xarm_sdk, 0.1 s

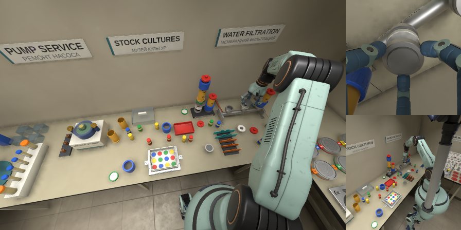R 517 -368 145, 1 0 -100, 90 43 1, 46, tips 0 -31 146, 27 15 147, -26 15 147. Base. Head -9 54. Camera 42 199 770, 58 -9 -81, -15 -99 0
arm.set_servo_cartesian([517.5, -367.7, 145.4, 179.4, 0.1, 115.2])
arm.set_gripper_position(273)
arm.move_thumb(0.0, -31.2, 146.4)
arm.move_index(26.8, 15.3, 146.6)
arm.move_middle(-26.1, 15.4, 146.6)
base.move(0.0, 0.0, 0.0)
head.move(-8.6, 54.4)

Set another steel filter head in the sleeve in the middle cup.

arm.set_servo_cartesian([517.0, -367.5, 134.9, 179.4, 0.1, 115.3])
arm.set_gripper_position(183)
arm.move_thumb(0.0, -22.6, 143.7)
arm.move_index(14.3, 8.0, 141.7)
arm.move_middle(-14.0, 8.7, 141.8)
base.move(0.0, -0.2, 0.0)
